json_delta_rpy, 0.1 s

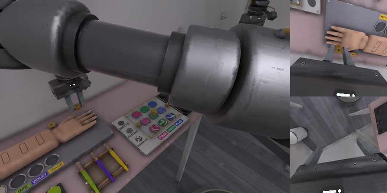R 505 -279 230, 0 0 -100, 0 100 0, 110. L 536 502 101, 1 0 -100, -27 96 0, 27. Base. Camera 20 497 521, 69 -36 -63, -45 -89 2

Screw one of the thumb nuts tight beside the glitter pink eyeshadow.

{"left": {"position": {"x": -13.9, "y": -17.2, "z": 0.2}, "rotation": {"roll": 0.0, "pitch": 0.0, "yaw": -1.3}, "grip": 0.17}}
